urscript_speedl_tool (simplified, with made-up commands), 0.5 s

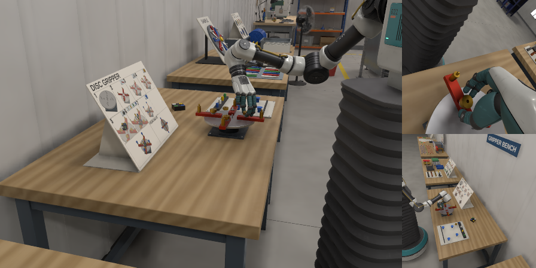R 180 417 1313, 0 100 0, 30 0 -95, 30, tips 15 24 124, 24 70 125, 6 69 125, -10 40 66, -22 40 59. Base. Camera 1327, 0 36 93, 100 -1 0

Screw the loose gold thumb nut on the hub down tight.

speedl(in_tool([-0.002, 0.002, -0.001, 0.00, 0.00, 0.04]), a=5)
rq_move(202)
set_thumb([0.002, 0.006, 0.000])
set_index([0.000, -0.016, 0.002])
set_middle([0.000, -0.010, 0.000])
set_ring([0.000, 0.000, 0.000])
set_little([0.000, 0.000, 0.000])
set_base([0.000, 0.000, 0.000])
